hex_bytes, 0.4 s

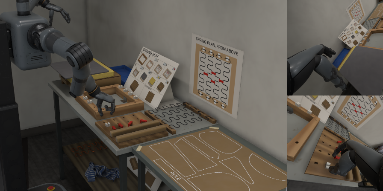R -182 888 1926, 1 100 0, 97 -1 23, 21, tips 17 21 124, 26 72 125, 6 44 74, -13 40 66. L -540 567 2628, 17 98 3, -98 18 -7, 96, tips 17 13 122, 29 -106 123, 6 -107 125, -18 -107 121. Base. Camera 960, 0 38 93, 100 -1 0

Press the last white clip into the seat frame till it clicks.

7BF8218DF7FF7FD7F0C86800800800800800800800800800800800800800800800800800800000800800800800800800800800800800800800800800800
